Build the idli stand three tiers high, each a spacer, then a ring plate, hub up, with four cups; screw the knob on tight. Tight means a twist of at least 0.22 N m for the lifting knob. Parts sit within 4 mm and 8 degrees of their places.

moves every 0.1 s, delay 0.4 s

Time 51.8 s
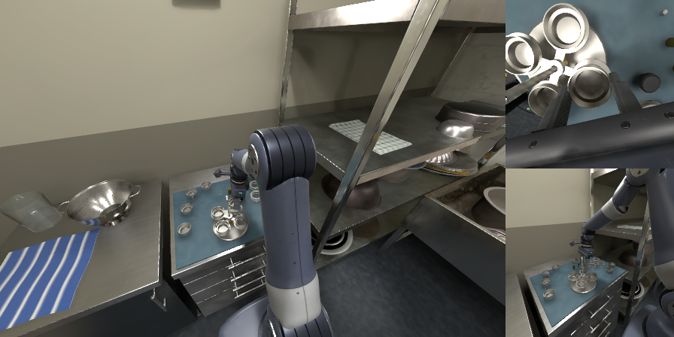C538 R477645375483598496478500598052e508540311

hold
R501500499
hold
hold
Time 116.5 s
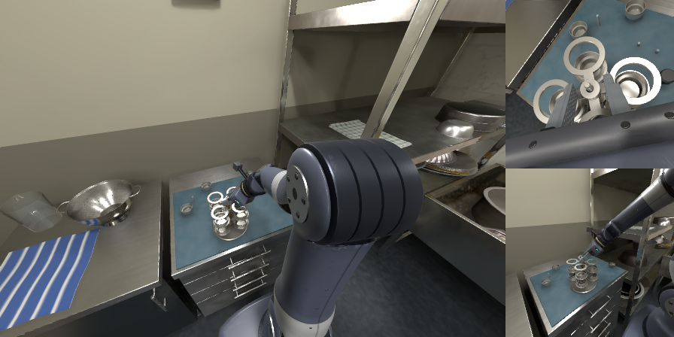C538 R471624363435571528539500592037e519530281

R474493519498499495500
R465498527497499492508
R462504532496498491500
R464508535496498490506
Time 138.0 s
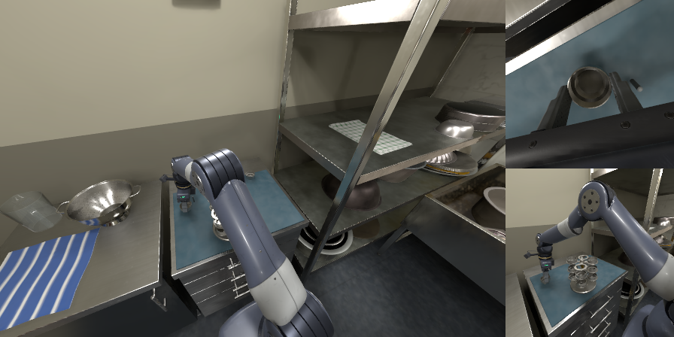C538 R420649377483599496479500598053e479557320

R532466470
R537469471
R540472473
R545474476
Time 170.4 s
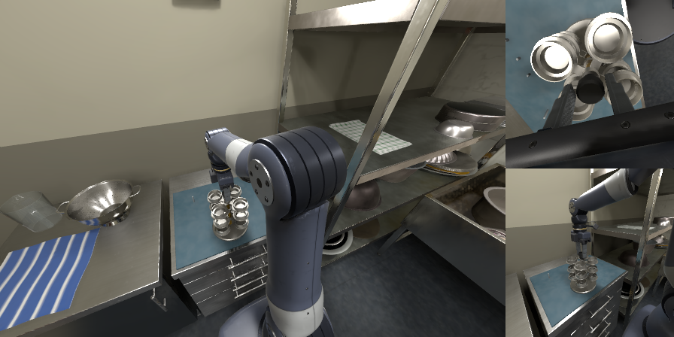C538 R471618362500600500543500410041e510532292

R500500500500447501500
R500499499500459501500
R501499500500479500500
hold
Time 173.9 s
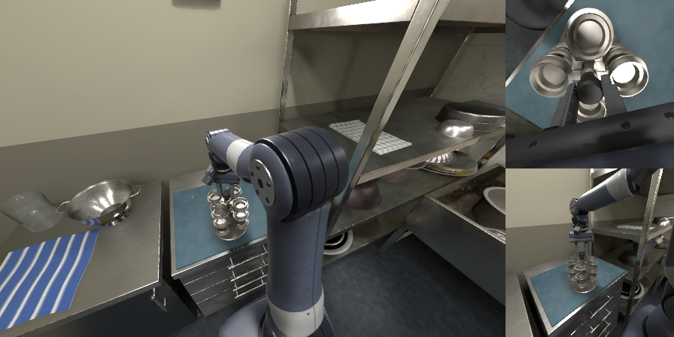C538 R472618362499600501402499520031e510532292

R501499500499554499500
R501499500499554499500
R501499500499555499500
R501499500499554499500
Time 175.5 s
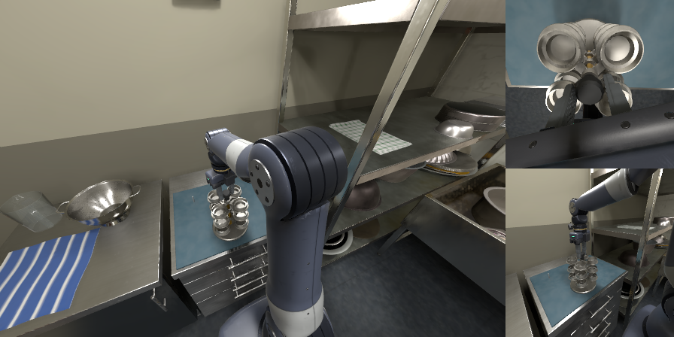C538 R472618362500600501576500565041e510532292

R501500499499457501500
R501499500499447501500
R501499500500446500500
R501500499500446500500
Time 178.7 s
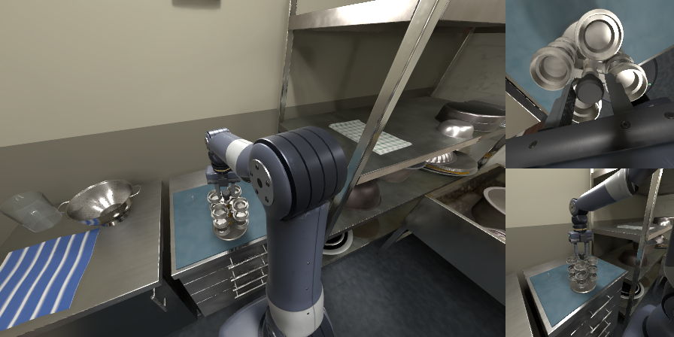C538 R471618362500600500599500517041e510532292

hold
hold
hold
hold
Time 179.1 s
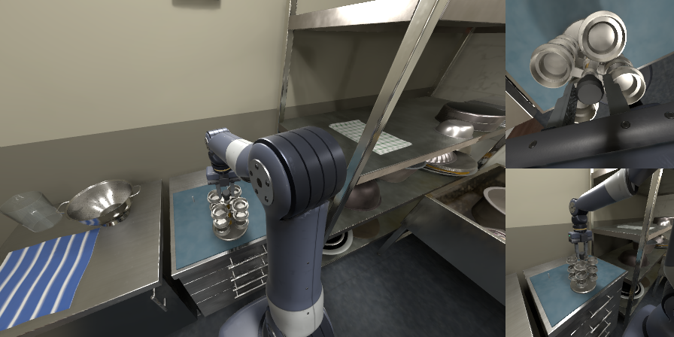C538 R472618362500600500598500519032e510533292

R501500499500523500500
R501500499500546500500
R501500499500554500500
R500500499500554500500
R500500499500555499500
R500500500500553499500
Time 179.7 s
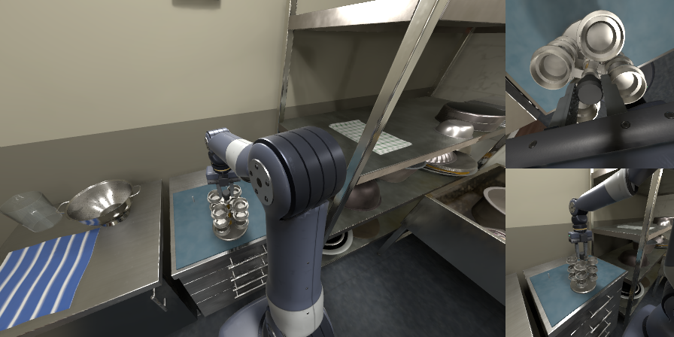C538 R472618362500600500600500495031e510532292

R500500500500555499500
R500500500500555499500
R500500500500555499500
R500500500500554499500
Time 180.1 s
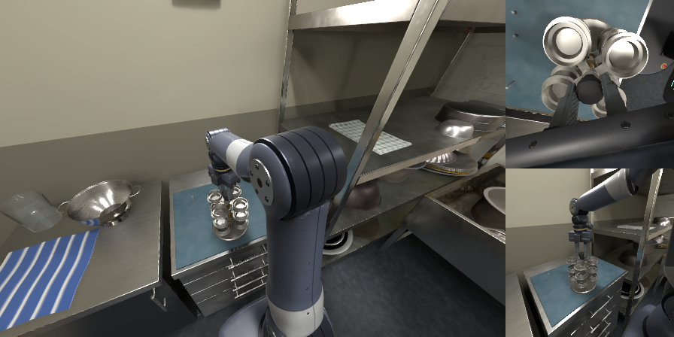C538 R471618362499600500572500431031e510532292

R500500500500554499500
R500500500499555499500
R500500500499555499500
R500500500499554499500
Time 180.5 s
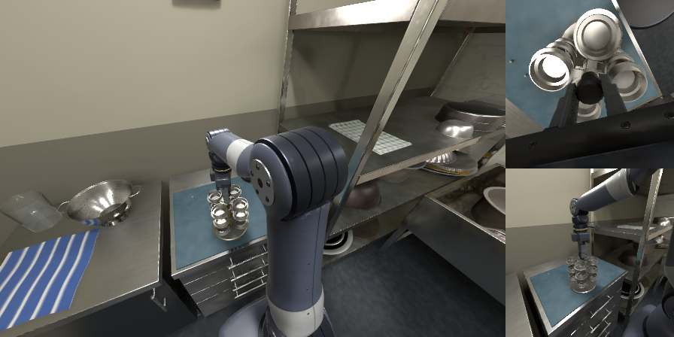C537 R472618362499600500488500401031e510532292

R500500500499555499500
R500500501499553499500
R500500501499554499500
R501500501500554499500
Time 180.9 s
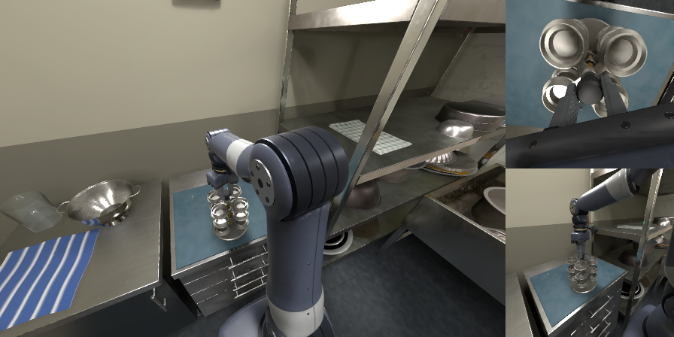C537 R472618362499600501418500442031e510532292

R501500501500555499500
R501500501499555499500
R501500501499555499500
R501500500499553499500
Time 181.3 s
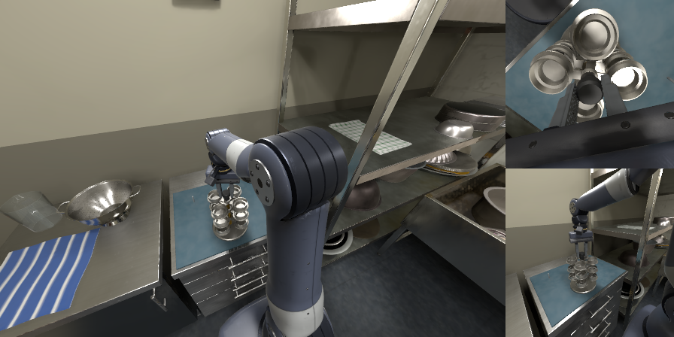C537 R471618362499600500402499520031e510532292

R501500500499553499500
R501500500499554499500
R501500500499555499500
R501500500499555499500
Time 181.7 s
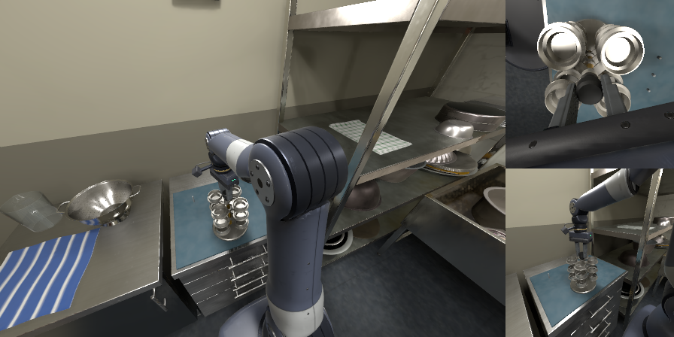C537 R471618362499600501449499586031e510532292

R501500500499554499500
R501500500499550500500
R501500499499531500500
R501500499499510500500
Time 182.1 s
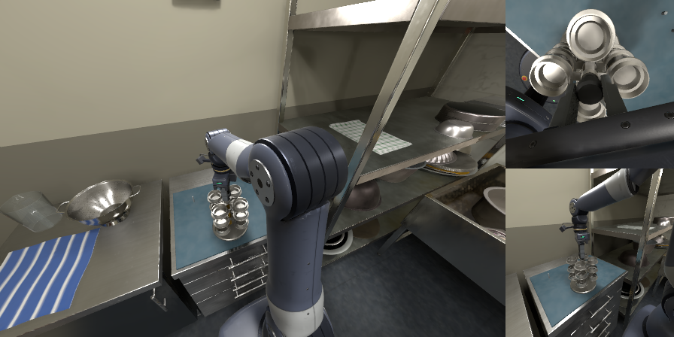C538 R471618362500600501528499596031e510532292

R501500499499502500500
hold
R501500499499500500510
hold
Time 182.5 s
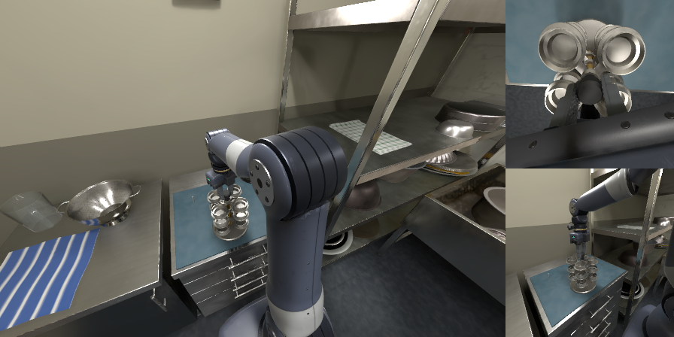C538 R471618362500600501576500565031e510532292

hold
hold
R501499500500496500500
R501499500500477500500
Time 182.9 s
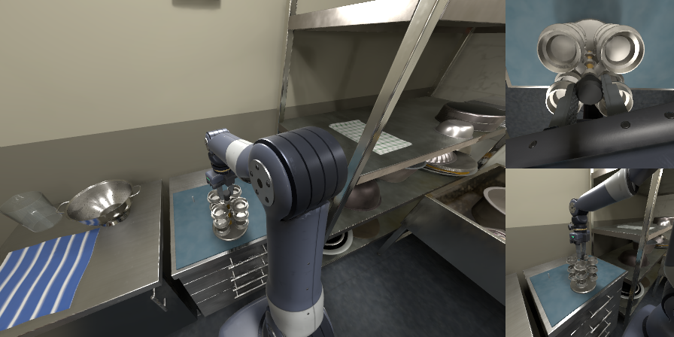C538 R471619362500600501576500565040e510532292

R501499500500457500500
R500500500500448500500
R500500500499447501500
R501500500499445501500
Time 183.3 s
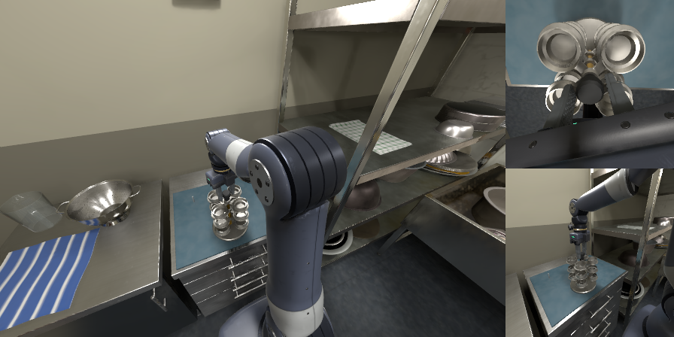C538 R472618362500600500575500566041e510532292

R501499500500445500500
R501499499500445500500
R501500499500446501500
R501500500500447501500
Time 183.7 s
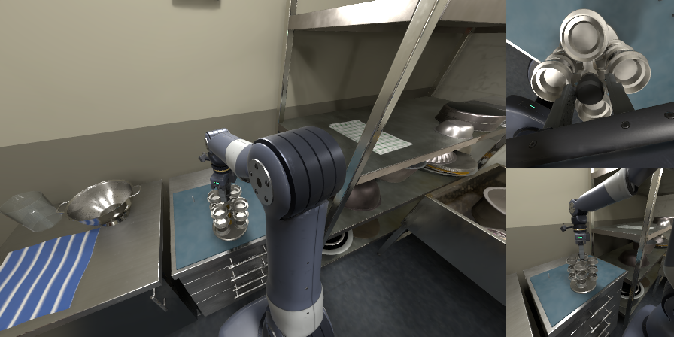C538 R471618362500600500502500600041e510533292

R500499500500447500500
R500499500500446500500
R501500500499446500500
R501500500499445500500
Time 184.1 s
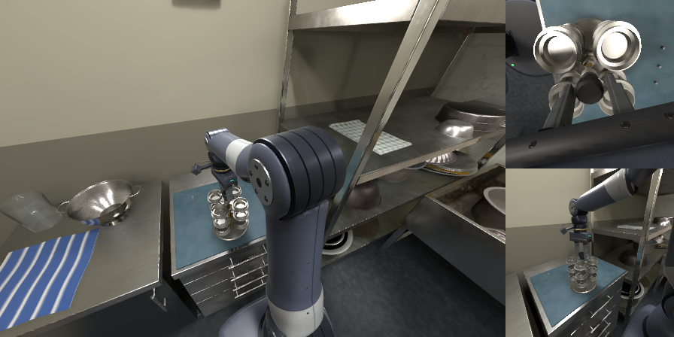C538 R472619362500600500428500569041e510532292

R501500499500446501500
R501500499500446501500
R501499500500446500500
R500499500500446500500
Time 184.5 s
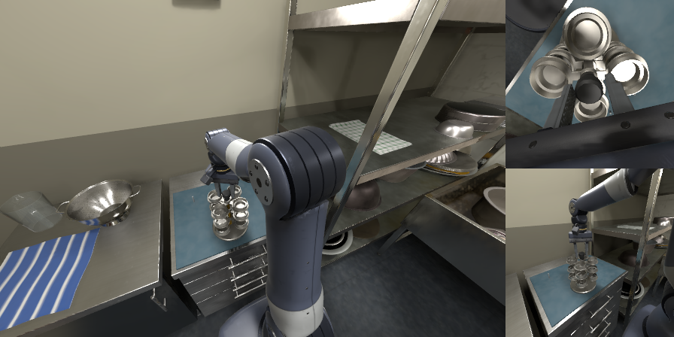C538 R471618362500600500400500495041e509533292

R500500500500447500500
R501500500500447500500
R501499499500446501500
R501499499500446501500
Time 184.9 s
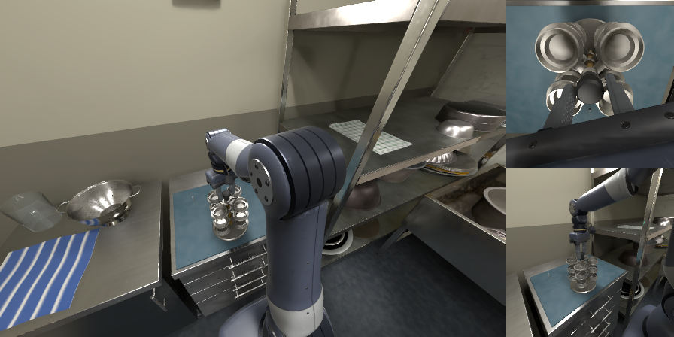C538 R471618362500600500437500422041e510533292

R501500500500446500500
R501500500500445500500
R500499500500446500500
R501499500500447500500
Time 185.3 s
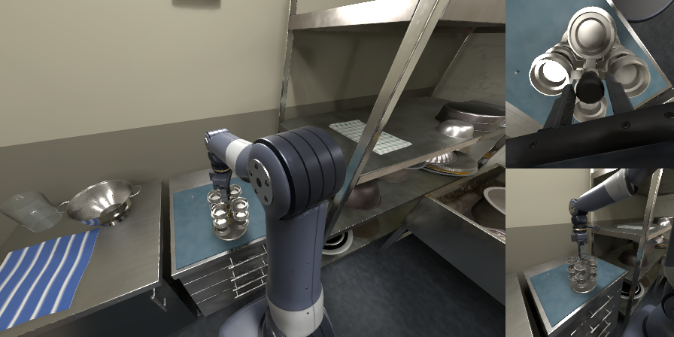C538 R471618362500600500513500401041e510532292

R501500500500447500500
R501500499499446501500
R500500499499449501500
R500499500500468500500
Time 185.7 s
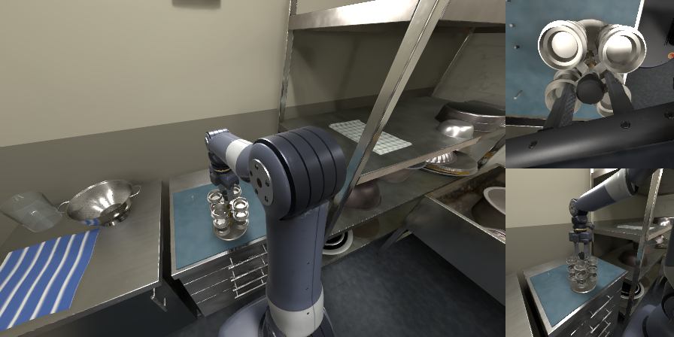C538 R471618362500600500582500442041e510533292

R501499500501489500500
hold
R501500500500500500479
hold
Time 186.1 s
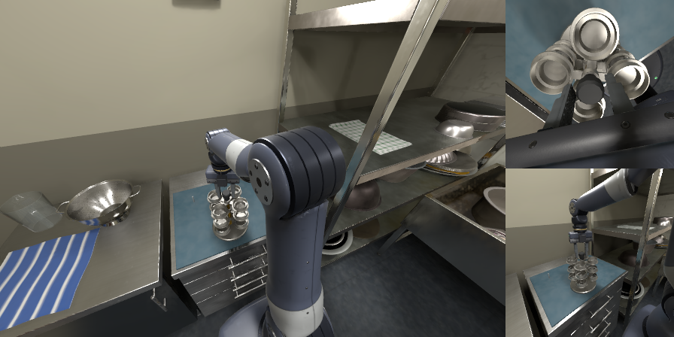C538 R471619362500600500599500514041e509533292

hold
hold
hold
hold
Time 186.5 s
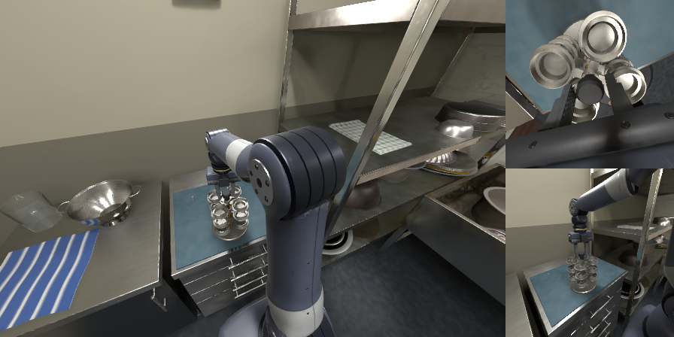C538 R471618362500600500598500518034e509533292

R500499499500522500500
R500500499500544500500
R500500499500551500500
R500500499500552500500
R500500499500553500500
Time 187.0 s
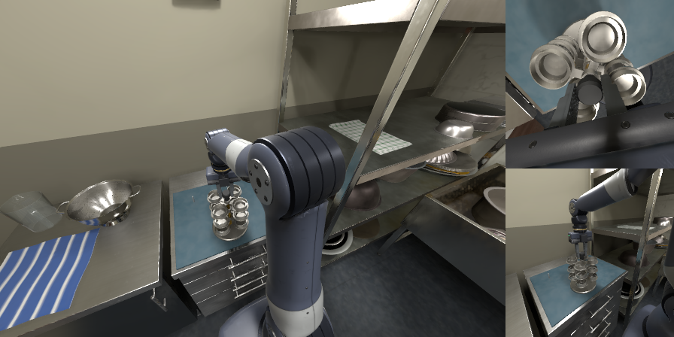C538 R471618362500600500598500518031e509533292

R500499499500552499500
R500499500500553499500
R499499500500552499500
R499499500500552499500
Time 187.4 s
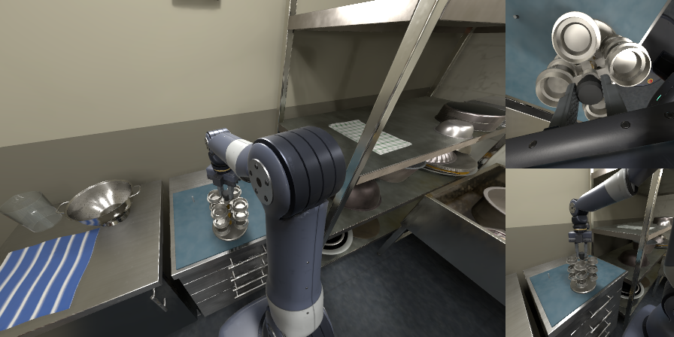C538 R472619362500600500581500442031e509533292

R499500500500552499500
R499500500500552499500
R499500500500552499500
R499499501500552499500
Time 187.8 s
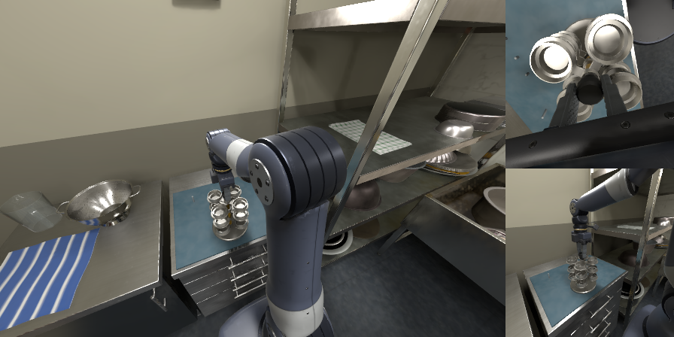C537 R472619362499600500515500401031e510532292

R499499501500552499500
R500499501500552499500
R500499501500551499500
R500499501499552499500
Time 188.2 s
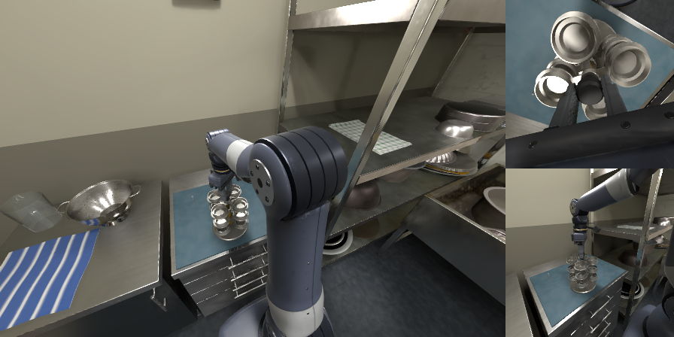C537 R471619362499600500441500419031e510532292

R500500501499552499500
R500500501500553499500
R500500501500553499500
R501500501499553499500
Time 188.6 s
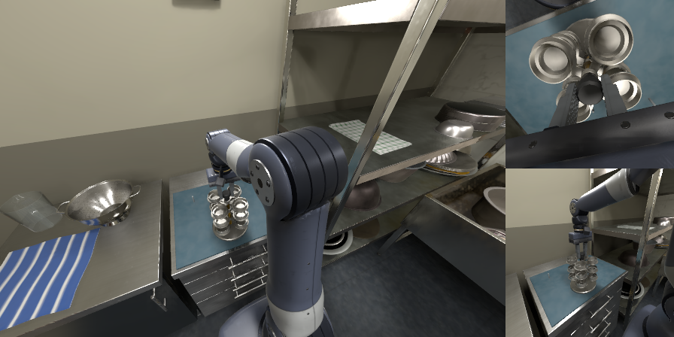C537 R471619362499600501401499483031e510532292

R501500501499552499500
R501500501499551499500
R501499501499551499500
R501499501499552499500
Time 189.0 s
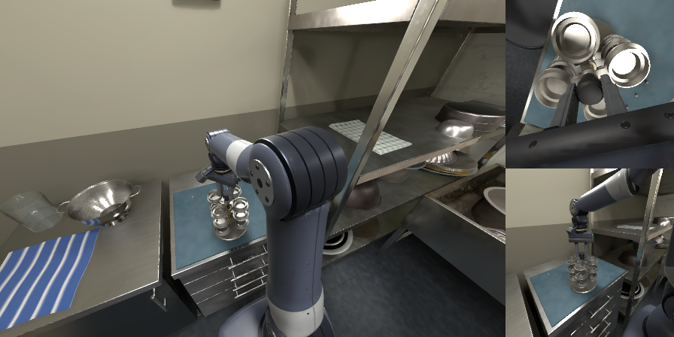C537 R471619362499600500419499559031e510532292

R501500500499553499500
R501500500499548499500
R501500500499543499500
R501499500499536499500
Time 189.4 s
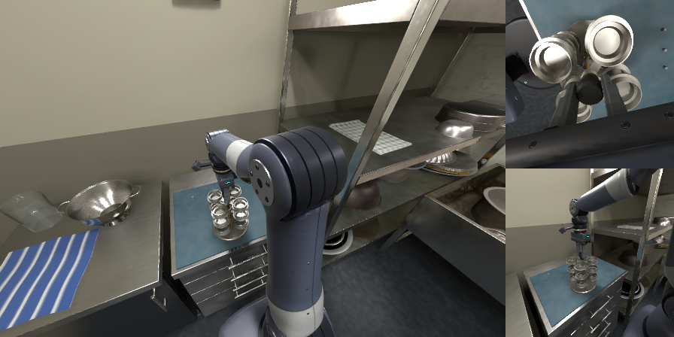C537 R471619362499600501484499599031e510532292

R501499500499529500500
R501499500499518500500
hold
hold
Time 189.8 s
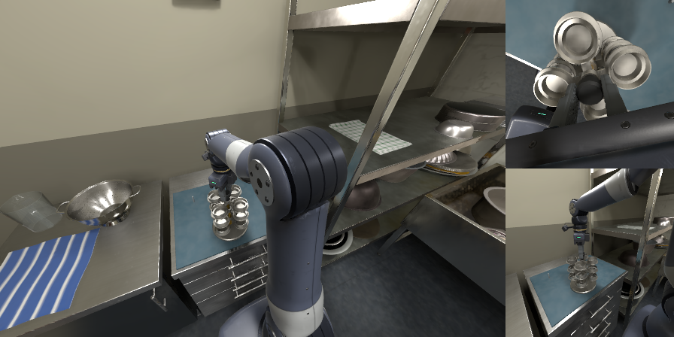C538 R471619362500600501550499587031e510532292

R501499499499502500518
hold
hold
R501500500
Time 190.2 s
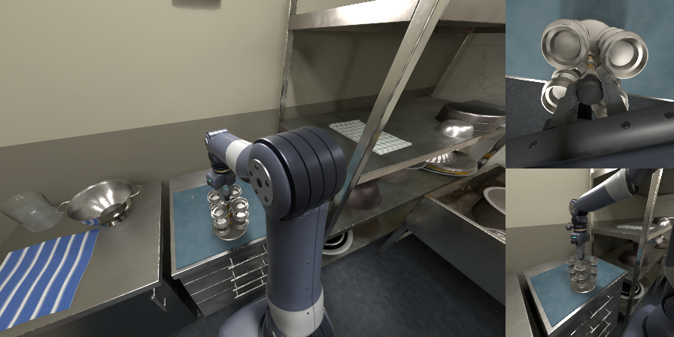C538 R471619362500600501566499575031e510532292

R501499500
R501491500
R501482499500500500504
R502472495
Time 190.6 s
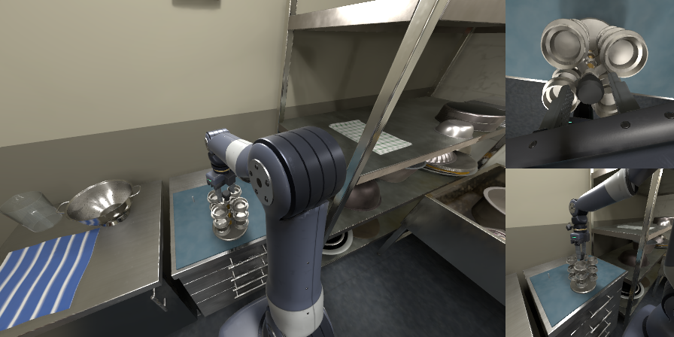C538 R471619362500600500567500574049e510533292

R504465491500499500515
R508468483
R510477477500500500507
R509487479
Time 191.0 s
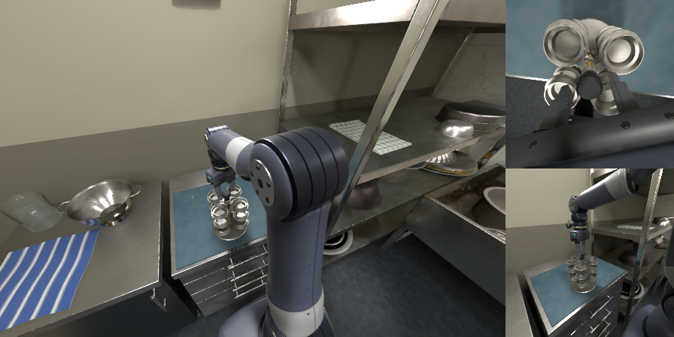C538 R472615362500600500567500574050e510532291

R506492486
R503496494
hold
hold
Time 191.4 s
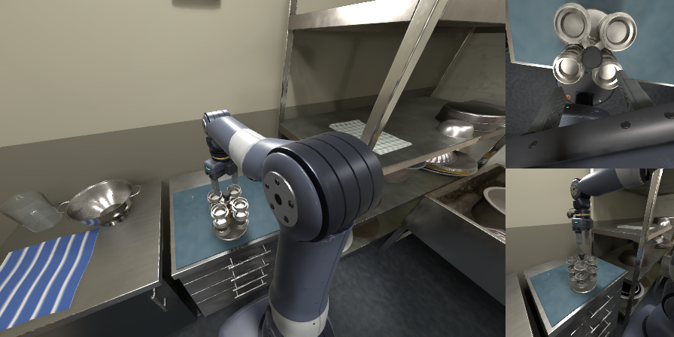C537 R475601354500600501567500574069e516530280

hold
hold
hold
hold
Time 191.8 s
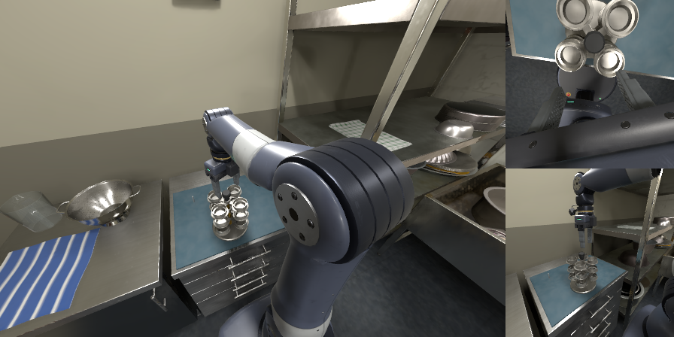C538 R476600352500600500567500574069e516530279

hold
hold
hold
hold
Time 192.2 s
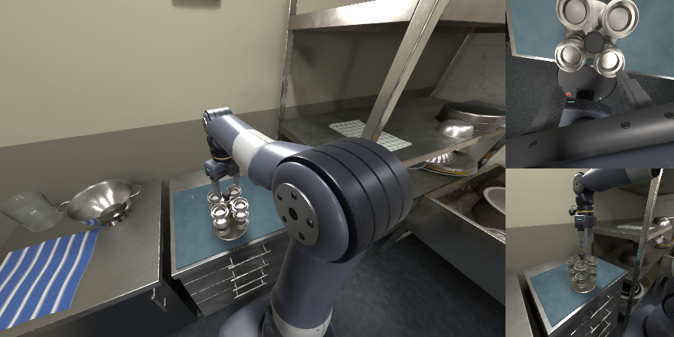C538 R476600352500600500567500574069e516530279

hold
hold
hold
hold
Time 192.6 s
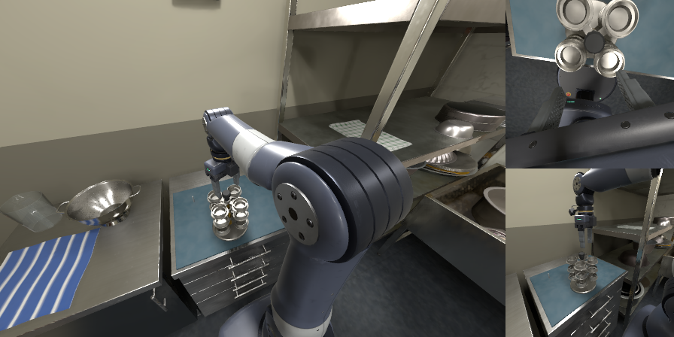C538 R476600352500600500567500574069e516530279

done
